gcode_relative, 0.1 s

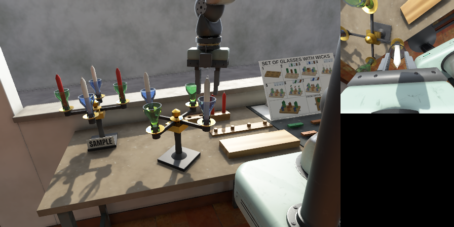R 312 208 287, 2 3 -100, -50 -87 -4, 40. Base. Camera -282 416 488, 91 -14 -40, -18 -98 -7

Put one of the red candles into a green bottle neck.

G91 G1 X0.0 Y0.0 Z1.7
